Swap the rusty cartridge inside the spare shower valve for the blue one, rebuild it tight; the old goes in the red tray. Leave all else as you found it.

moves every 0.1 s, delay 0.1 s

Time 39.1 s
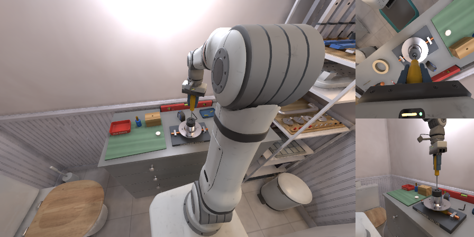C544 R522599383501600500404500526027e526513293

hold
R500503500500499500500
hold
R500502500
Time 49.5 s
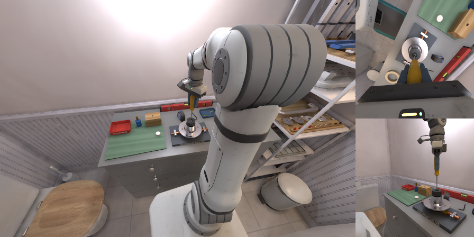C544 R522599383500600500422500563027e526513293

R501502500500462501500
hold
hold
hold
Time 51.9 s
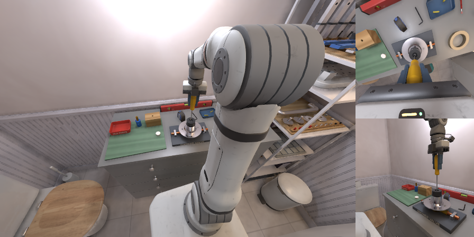C544 R522598383500600500599500485027e526513293

R500504500500480500500
R499504500500457500500
R499502500500446500500
R499502500500444500500
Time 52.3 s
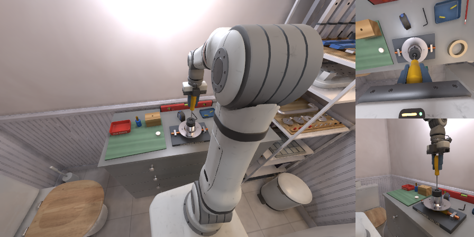C544 R522599383500600500598500520027e526513294

R500502500500444500500
R500502500500443501500
R500502500500443501500
R500502500500443500500
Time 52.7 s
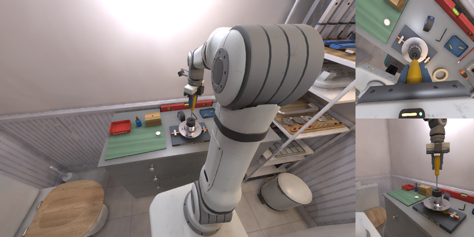C544 R522598383500600500554500584027e526513294

R499502500500443500500
R500502499500443500500
R500502499500444500500
R500502499500444500500
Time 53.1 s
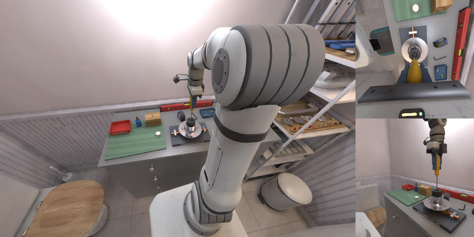C544 R522598383500600500477500597027e526513293

R500502500499443500500
R501502500499443500500
R501502500500443500500
R501502500500447500500
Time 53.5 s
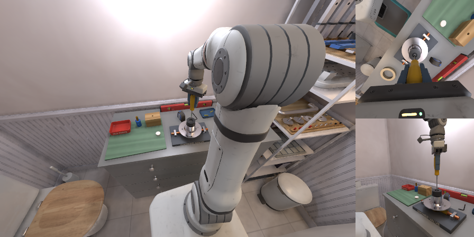C544 R522598382500600500414500551027e526513293

R500502500500466500500
R500502500499486500500
hold
R500502500500499500500
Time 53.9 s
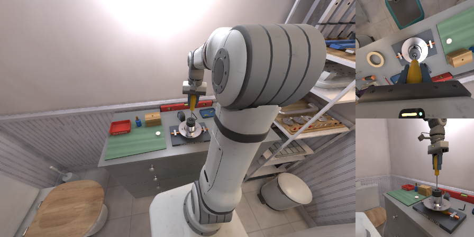C544 R522598382500600500401500513027e526513293

hold
hold
R500497500500510500500
R500492500500522500500
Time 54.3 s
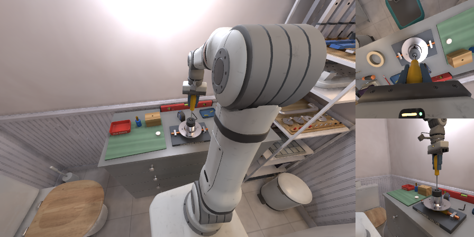C544 R522598382500600500401500514027e526513293

R501489500500537500500
R502490500500549500500
R504493501500555500500
R506495502500557500500
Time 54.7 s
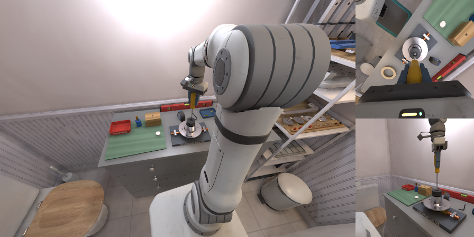C544 R523595382500600500425500566027e526513292

R508498502500557500500
R508500502500557500500
R509502502500557499500
R509503501500557499500
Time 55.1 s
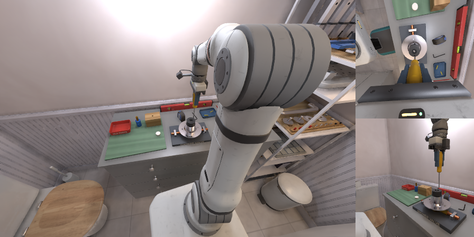C544 R526594383500600500497500600027e527513293

R508504501500557500500
R508504501500557500500
R508505502500557500500
R507506502500556500500
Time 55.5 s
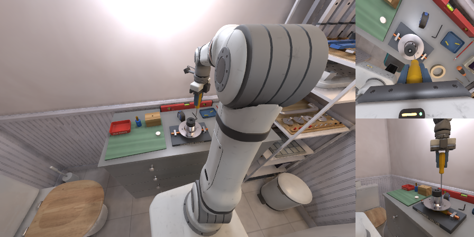C544 R530596384500600500571500570027e527513294

R506507501500556500500
R506507501500557500500
R506507501500557500500
R505507501501557499500
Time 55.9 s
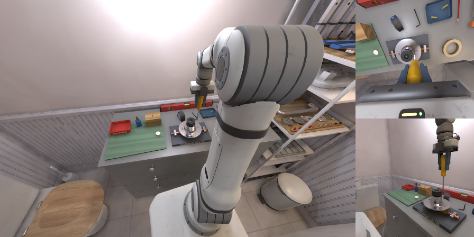C544 R532599384500600500600500496027e528514295

R504508500501557499500
R503508500500557500500
R504509500500557500500
R503509500500557500500
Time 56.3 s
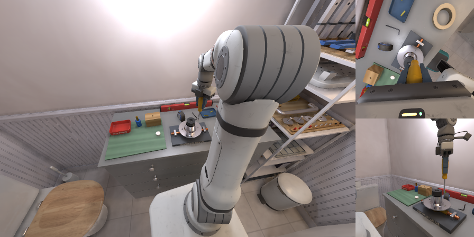C544 R534602385500600500565500424027e528514296

R502509499501557500500
R502508499501557500500
R502509500500557500500
R501509500500557500500
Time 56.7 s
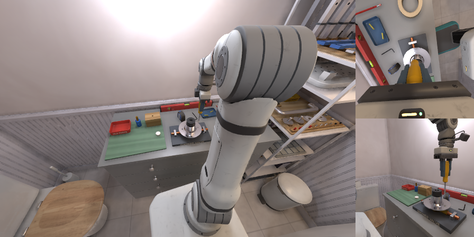C544 R535606384500600500489500401027e529514297

R501509500500557500500
R500508499501557500500
R500509499500557500500
R500509499500554500500
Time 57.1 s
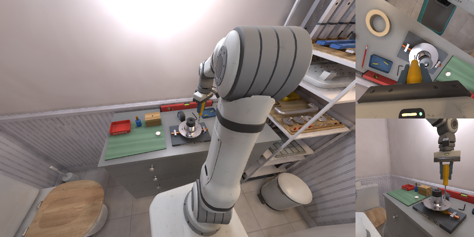C544 R535610384500600500420500440027e529514299

R500511500500541500500
R500512500500526500500
R500511500500512500500
R500508500
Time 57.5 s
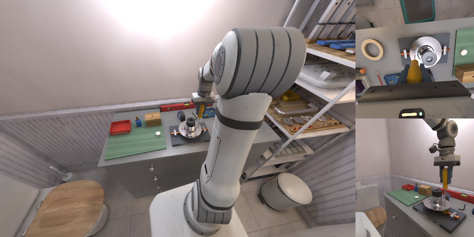C544 R535615384500600500401500488027e529515301

R500504499500501500500
hold
hold
R500503500499475500500
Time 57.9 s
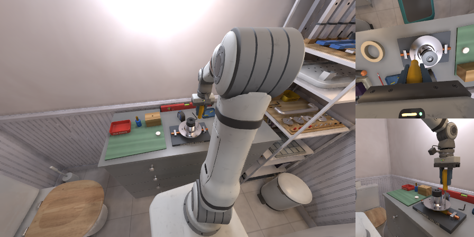C544 R535616384500600500400500490027e529515301

R500503500499450500500
R500502500499438500500
R500502500500438500500
R500502500500438500500
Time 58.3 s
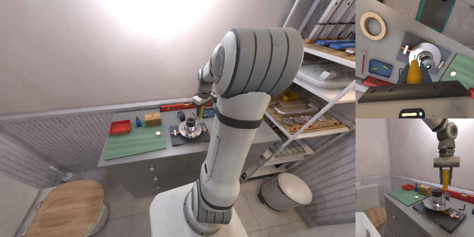C544 R535616385500600500428500431027e529515302

R500502500500437500500
R500502501499437500500
R500501500499438500500
R500501500500438500500
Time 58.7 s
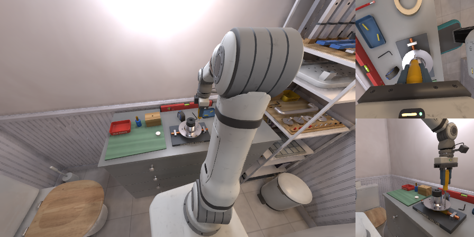C544 R535616385500600500508500400027e529515302

R500501500500438500500
R500501501499438500500
R500501501499437500500
R500501501500437500500
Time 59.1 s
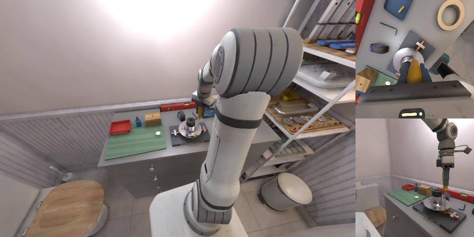C544 R535616385500600500582500443027e529515302

R500501500500438500500
R499501500500438500500
R499501500500442500500
R500501500500462500500
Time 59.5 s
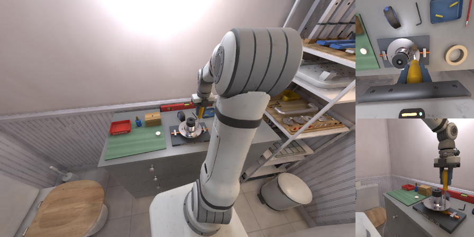C544 R535616385500600500596500527027e529515302

hold
hold
hold
R500502500500477500500
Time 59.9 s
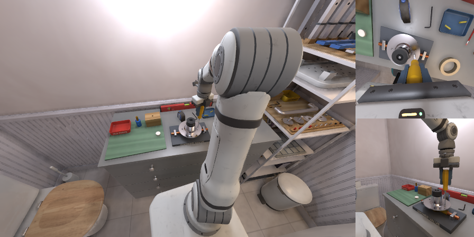C544 R535616385500600500588500548027e529515302

R500502500500455500500
R500502500500445500500
R500502500500445500500
R500502500500444500500
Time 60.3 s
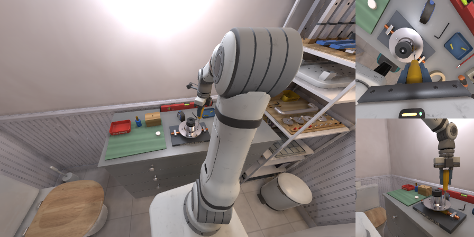C544 R535616385500600500545500589027e529515302

R500502500500444500500
R500502500500444500500
R500502500500444500500
R500502501500444500500
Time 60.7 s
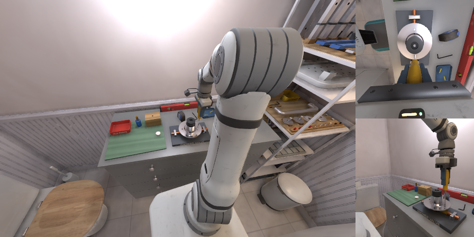C544 R535616385500600500468500595027e529515302

R500502501500444500500
R500502501500444500500
R500502500500448500500
R500500500500466500500
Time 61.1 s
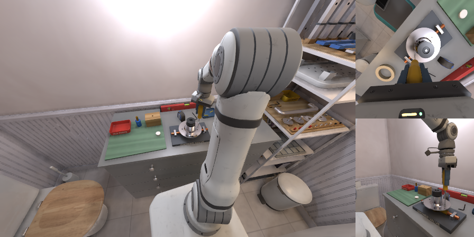C544 R535616385500600500410500544027e529515302

R500498500500490500500
R500497501500522500500
R500498500501546500500
R501499500501558500500
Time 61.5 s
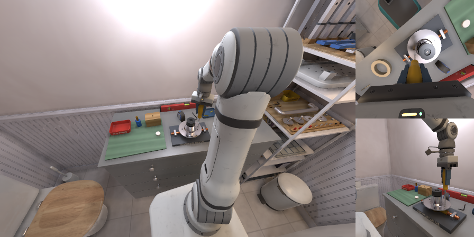C544 R535616385500600500411500546027e529515302

R501500499500560500500
R500499500500560500500
R499500500500560500500
R499499500500560500500
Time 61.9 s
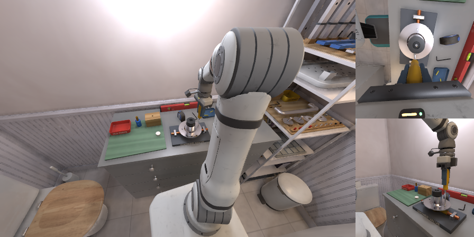C544 R535616385500600500477500597027e529515301

R500500500500560500500
R500500500500560500500
R500500500500561500500
R500499500500561500500
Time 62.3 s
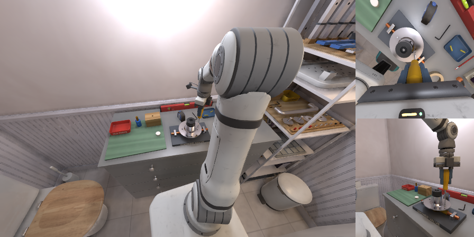C544 R535616385500600500559500581027e529515302

R500499500500560500500
R500500500500560500500
R500500500500561500500
R500500500500561500500
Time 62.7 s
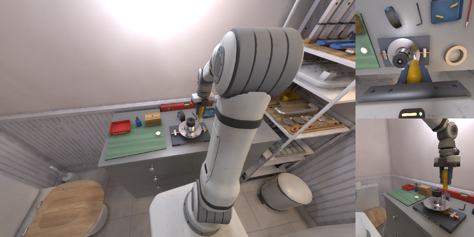C544 R535616385500600500600500507027e529515302

R500499500500560500500
R500499499500560500500
R500500500500560500500
R500500500500560500500
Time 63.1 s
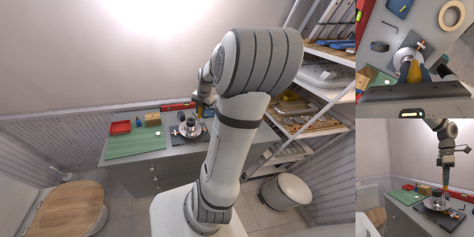C544 R535616385500600500570500428027e529515302

R500500500500561500500
R500500500501561500500
R500500500501556500500
R500502500500536500500
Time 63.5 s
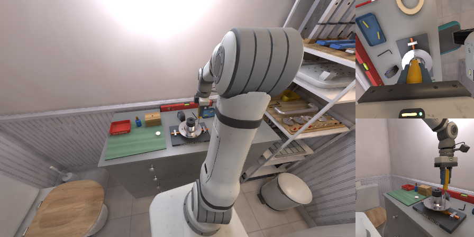C544 R535616385500600500490500400027e529515302

R500504500500510500500
R500504500500479500500
R500502500500454500500
R500502500500441500500
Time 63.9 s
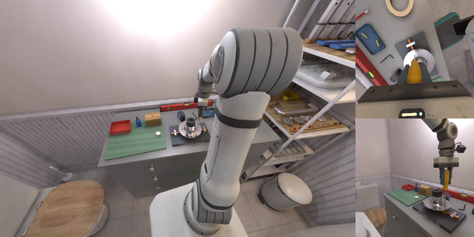C544 R535616385500600500490500400027e529515302

R500502500500439500500
R500502500500439500500
R500502500500438500500
R500502501499438500500
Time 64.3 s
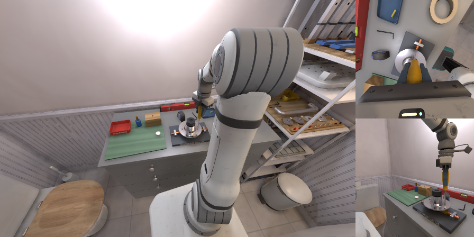C544 R535616385500600500569500428027e529515302

R500502501499439500500
R500502500500439500500
R500502500500438500500
R500502500500438500500
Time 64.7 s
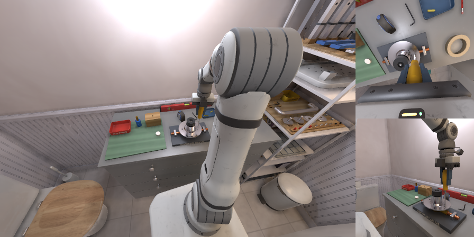C544 R535616385500600500600500506027e529515302

R500502500500438500500
R500502500500438500500
R500502500500439500500
R500502501500439500500
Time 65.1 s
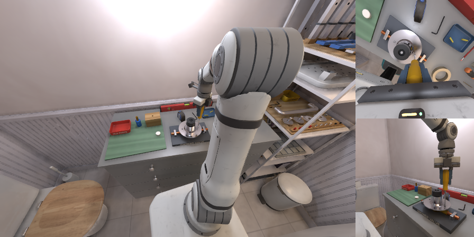C544 R535616385500600500559500580027e529515302

R500502501500438500500
R500502500500438500500
R500502500500438500500
R500502500500439500500
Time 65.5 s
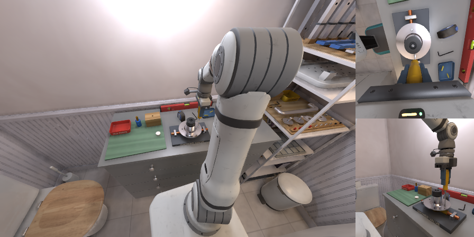C544 R535616385500600500477500597027e529515302

R500502501500439500500
R500502501500438500500
R500502500500442500500
R500502500500463500500
